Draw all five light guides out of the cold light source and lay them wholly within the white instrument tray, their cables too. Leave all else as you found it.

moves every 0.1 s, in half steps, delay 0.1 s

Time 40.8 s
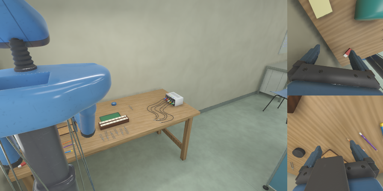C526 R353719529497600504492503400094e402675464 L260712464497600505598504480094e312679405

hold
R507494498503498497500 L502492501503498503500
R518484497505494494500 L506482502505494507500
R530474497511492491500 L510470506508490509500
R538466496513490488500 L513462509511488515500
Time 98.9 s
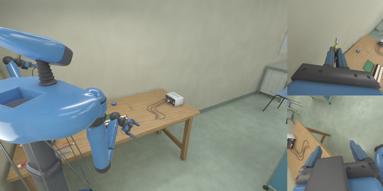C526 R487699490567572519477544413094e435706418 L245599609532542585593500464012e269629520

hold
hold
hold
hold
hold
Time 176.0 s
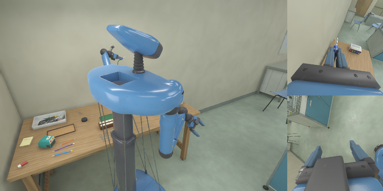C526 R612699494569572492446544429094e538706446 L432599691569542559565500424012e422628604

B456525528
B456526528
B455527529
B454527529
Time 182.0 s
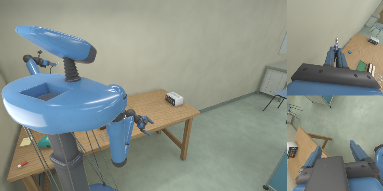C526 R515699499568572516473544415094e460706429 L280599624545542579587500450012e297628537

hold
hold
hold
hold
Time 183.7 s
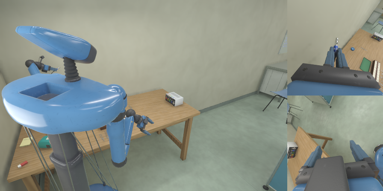C526 R515699499568572516473544415094e460706429 L277615627544546577586502449012e298635536

L447576472495500509500
L444576470496498507500
L446578471496496507500
L453582478495494506500
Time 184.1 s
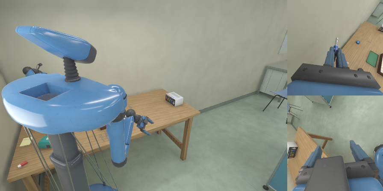C526 R515699499568572516473544415094e460706429 L266633622540552576586506450012e296641531

L461586484495494503500
L468590491495492503500
L476594494495490503500
L486594495496490502500
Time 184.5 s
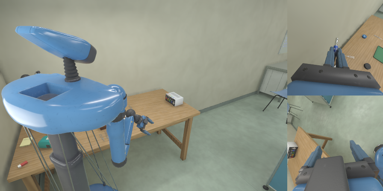C526 R515699499568572516473544415094e460706429 L257652618535556575588507454012e295647527

L492594493496488502500
L505592488496486502500
L519590482494484500500
L531586474494482500500
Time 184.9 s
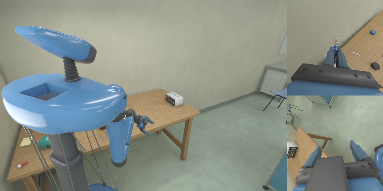C526 R515699499568572516473544415094e460706429 L255674616528559576592507462012e300660524

L536582471494480500500
L535584469493478499500
L529586470493476499500
L524588473493476499500
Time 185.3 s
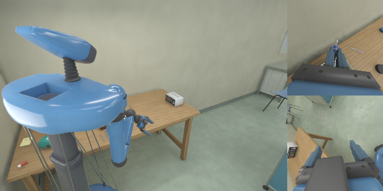C526 R515699499568572516473544415094e460706429 L263695609514563576597505478012e315682514

L521590473493476496500
L524590473493474496500
L527588473491472498500
L536580471491472498500
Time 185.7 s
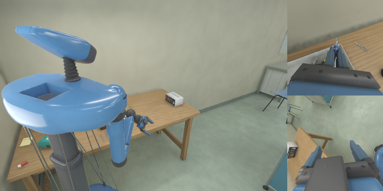C526 R515699499568572516473544415094e460706429 L268715603501567574600502497012e328693506

L545570470494474498500
L541560475497480497500
L534552482497486497500
L521540489
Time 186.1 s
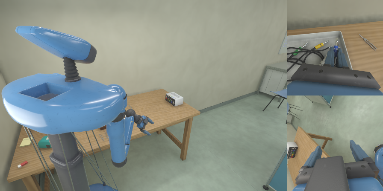C526 R515699499568572516473544415094e460706429 L277730598489570571599500515012e339699499

L510530495498496499500
L501518498
L501506498500500500500
hold
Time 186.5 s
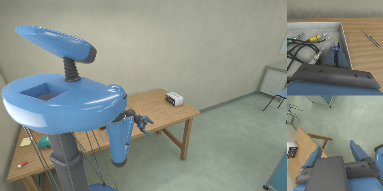C526 R515699499568572516473544415094e460706429 L279736597488571569598500518012e341700498

L500498500
hold
hold
hold
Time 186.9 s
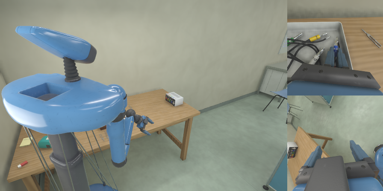C526 R515699499568572516473544415094e460706429 L279735597488571570598500517012e340700498

hold
hold
hold
hold
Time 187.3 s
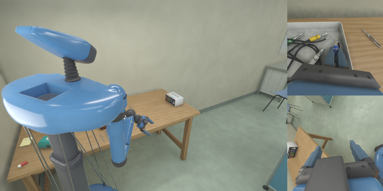C526 R515699499568572516473544415094e460706429 L279735597488571570598500517012e340700498

L500500500500500500511
hold
hold
hold
L501496498500500500503
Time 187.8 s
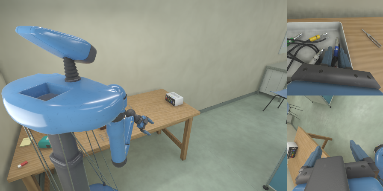C526 R515699499568572516473544415094e460706429 L279736597488571570598500517023e340700498

L501482496
L502466491
L502450486
L504440480500502500500
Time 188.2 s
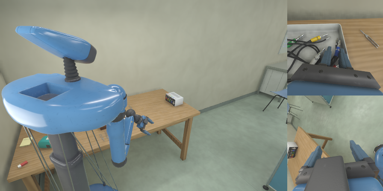C526 R515699499568572516473544415094e460706429 L279730595488571569598500517026e341700497

L509428471500504500500
L512422465500504500500
L513418458500506500500
L515420452500506500500
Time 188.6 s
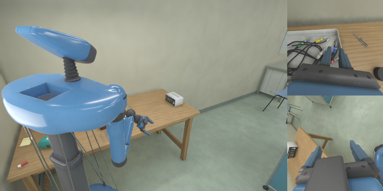C526 R515699499568572516473544415094e460706429 L281716590489571570599500516026e341701495

L517426451500506500500
L515434452498508499500
L514444459498508499500
L512454465500506500500
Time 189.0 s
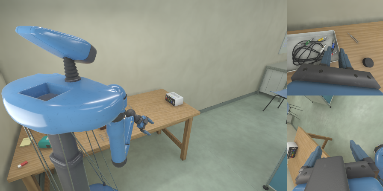C526 R515699499568572516473544415094e460706429 L285698578493571570599500510026e340701494

L510466474
L507478480501504498500
L504488490
hold
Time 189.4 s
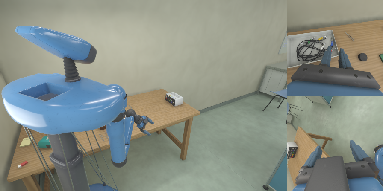C526 R515699499568572516473544415094e460706429 L287692572495570571600500507026e339701493

hold
hold
L490506502497506500474
L479512506497514500500
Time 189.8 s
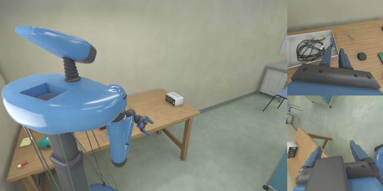C526 R515699499568572516473544415094e460706429 L287692573496571571600500506026e339701493

L467518511497522500500
L460524513494528500500
L455528511494530500500
L453530512494534500500
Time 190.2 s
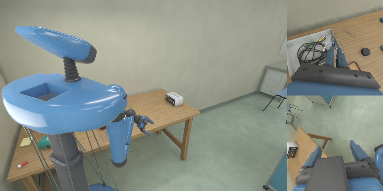C526 R515699499568572516473544415094e460706429 L279697575508573568599500488005e331698496

L451534510495536503500
L450536509495536503500
L449540506495536503500
L451544505495536503500
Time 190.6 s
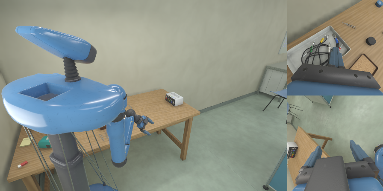C526 R515699499568572516473544415094e460706429 L267706577527576559591500458000e315687503

L454552504495536503500
L455560503495534503500
L463568500497528503500
L473574497497520503500
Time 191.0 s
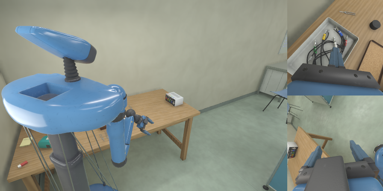C526 R515699499568572516473544415094e460706429 L258717578539578549578499438000e305678508

L485568492497512503500
L498554487
L510534477
L518518465
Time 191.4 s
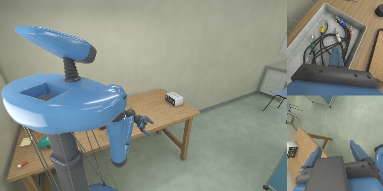C526 R515699499568572516473544415094e460706429 L256731575542579545573499432000e300672510

L518506465
L515500471500500500500
L510488485501498498500
L505474497501494498500
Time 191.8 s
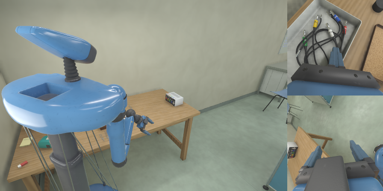C526 R515699499568572516473544415094e460706429 L259731569542579545574500432000e305679506

L506460502501490498500
L513448503503486497530
L523436504504480495500
L534426503505476497500
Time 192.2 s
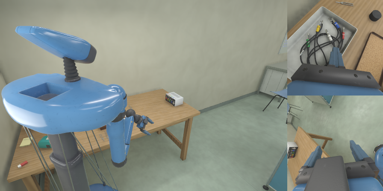C526 R515699499568572516473544415094e460706429 L261721570538578550580500440000e308683503

L544424501507472495500
L550428501507470495500
L550436501507470495500
L550442501507472495500
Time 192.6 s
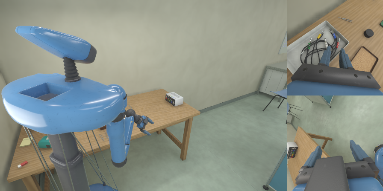C526 R515699499568572516473544415094e460706429 L271705570527575561591501458030e318691499

L544452501505476497500
L537462500504480498500
L528472501504484498500
L521480500503490497500
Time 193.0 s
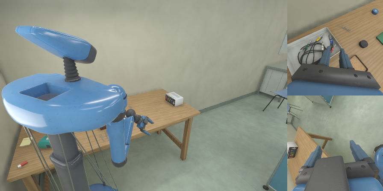C526 R515699499568572516473544415094e460706429 L281695570516572568597501476030e328697495

L511490499501496498500
hold
L500500500500500500500
hold
